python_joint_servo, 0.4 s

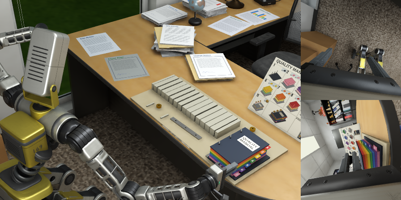R joints 11 42 65 77 79 -60 34, 396 -722 853, 98 -22 0, 0 0 -100, 10. L joints -3 115 29 117 -55 99 -143, 309 331 919, 0 0 -100, 0 -100 0, 110. Torso joints 181. Base. Camera -665 -1153 1972, 62 51 -59, 65 -76 2
right.servo_j([0.189, 0.730, 1.132, 1.341, 1.370, -1.051, 0.600])
right.gripper.move(0.010)
left.servo_j([-0.044, 2.011, 0.505, 2.039, -0.967, 1.735, -2.498])
left.gripper.move(0.110)
torso.move(0.181)
base.move(0.000, 0.000, 0.000)

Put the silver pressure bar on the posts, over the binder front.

right.servo_j([0.181, 0.729, 1.138, 1.351, 1.370, -1.054, 0.608])
left.servo_j([-0.044, 2.009, 0.503, 2.042, -0.970, 1.733, -2.498])
torso.move(0.183)
